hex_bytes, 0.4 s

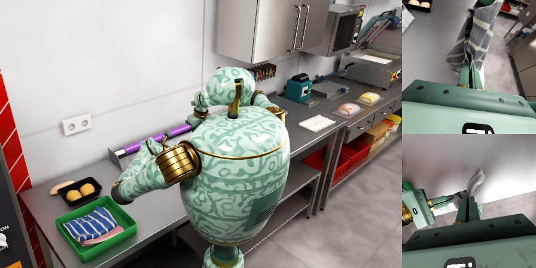R -6 790 1423, -16 98 14, 80 5 60, 4. L -66 886 1374, 68 54 50, 61 -3 -79, 4. Base. Camera 1105, 1 48 88, 100 -3 0

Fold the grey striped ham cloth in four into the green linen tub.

76B7638A281175E4D6F5470A85E8657819077BCF22800800800
